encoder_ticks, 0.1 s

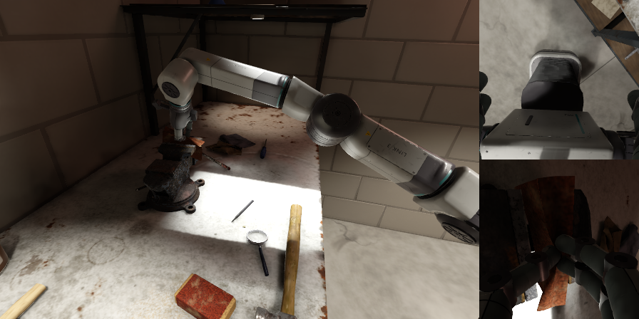R joints -24 128 2 21 -68 84 -98, 512 -897 176, -17 -53 -83, -60 -61 51, 0, tips 0 -7 146, 12 5 147, -12 5 147. L joints 164 13 -100 70 -38 111 -27, 415 -21 372, 0 0 -100, 0 -100 0, 126, tips 0 75 145, 12 -74 147, -12 -74 147. Torso joints 125. Camera 725 -179 486, -45 -75 -48, -86 50 3
1771,3507,2076,2291,1274,2999,931,0,0,-7,146,12,5,147,-12,5,147,3913,2195,915,2847,1618,3314,1740,126,0,75,145,12,-74,147,-12,-74,147,125

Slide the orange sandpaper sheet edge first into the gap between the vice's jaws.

1771,3507,2076,2291,1274,2999,931,15,0,-18,145,12,17,147,-12,17,146,3913,2195,915,2847,1618,3314,1740,126,0,75,145,12,-74,147,-12,-74,147,125
